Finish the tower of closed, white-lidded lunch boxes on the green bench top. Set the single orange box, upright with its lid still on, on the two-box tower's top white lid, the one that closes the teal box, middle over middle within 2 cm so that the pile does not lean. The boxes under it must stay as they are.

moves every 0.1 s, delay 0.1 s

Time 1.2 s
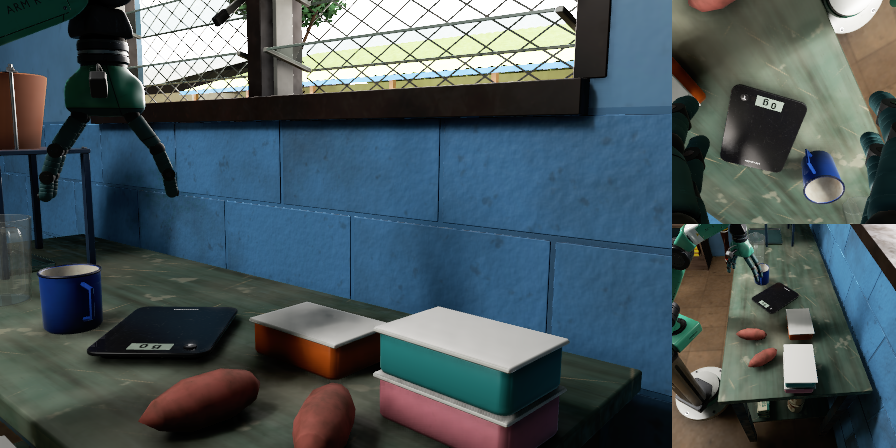C508 R428518446500600500404500472126t518426647i518574647m482574647r482426647e383496401

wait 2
Re498496498
R500501500
Re495488495
Re494485494
Re493481493
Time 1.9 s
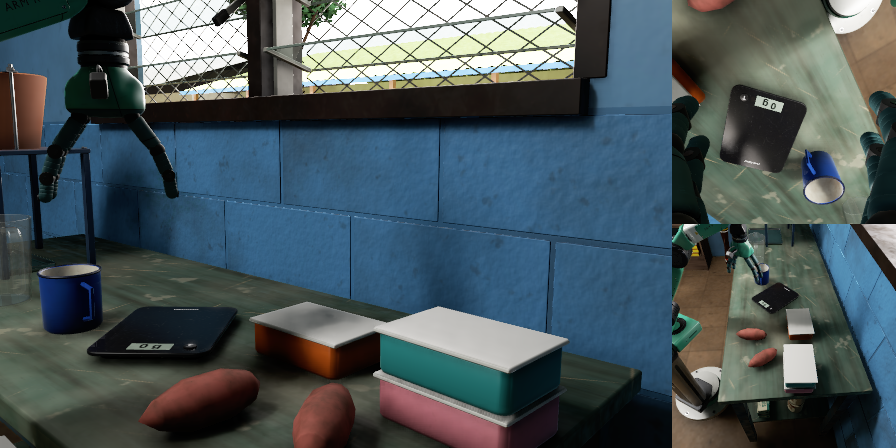C508 R428518446500600500404500472126t518426647i518574647m482574647r482426647e382494400

Re492480492
Re492478492
Re492476492
Re493475493
Re493474493
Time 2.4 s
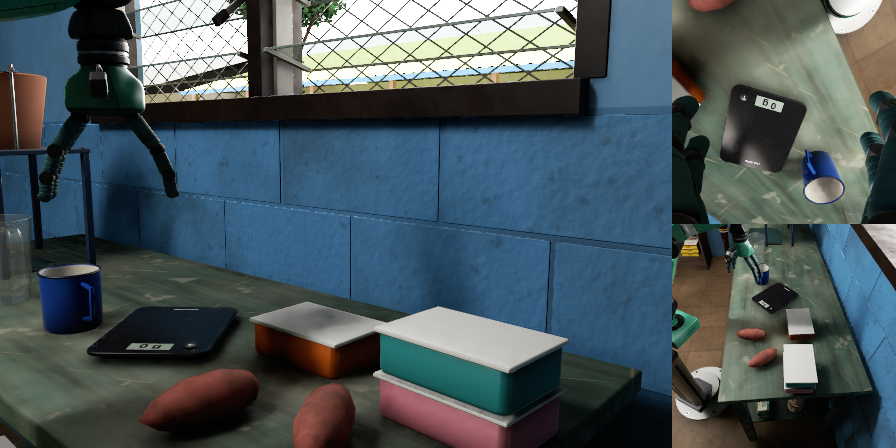C508 R428518446500600500404500472126t518426647i518574647m482574647r482426647e379484396

Re494473494
Re494473494
Re495474495
Re496475496
Re497476497
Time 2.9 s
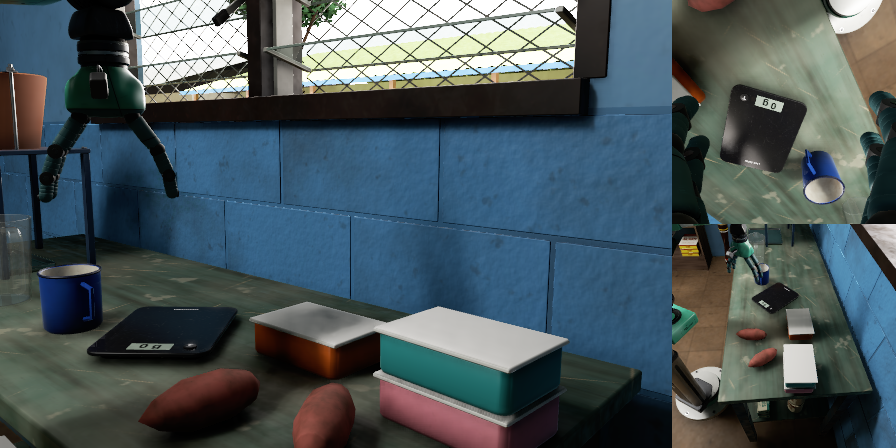C508 R428518446500600500404500472126t518426647i518574647m482574647r482426647e376471393

Re498476498
Re498476498
Re499476499
Re499476499
Re500476500
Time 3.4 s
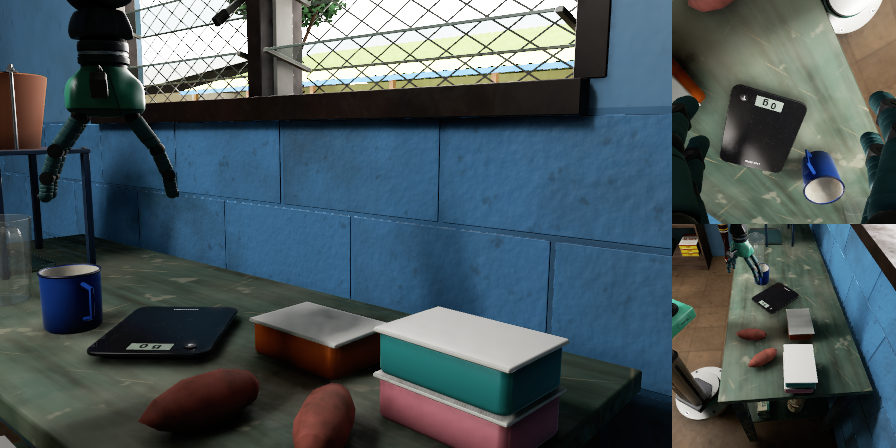C508 R428518446500600500404500472126t518426647i518574647m482574647r482426647e375457392

Re500476500
Re501477501
Re501479501
Re501482501
Re501485501
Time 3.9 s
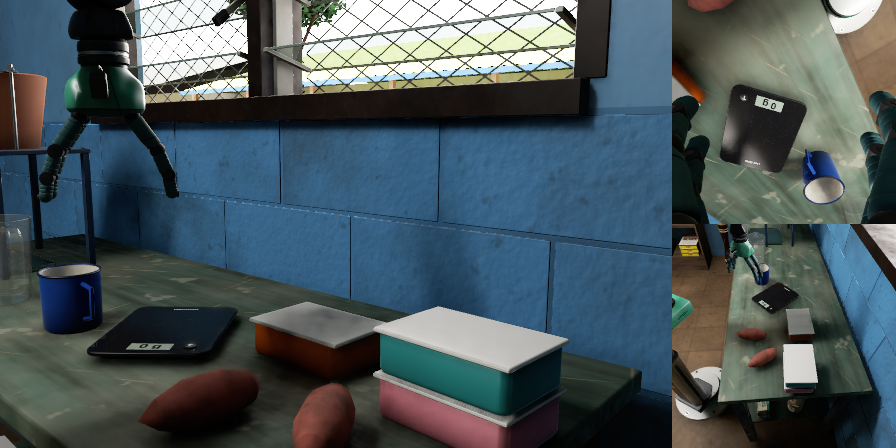C508 R428518446500600500404500472126t518426647i518574647m482574647r482426647e375448393

R500499500e501488501
Re501491501
hold
Re500496500
hold
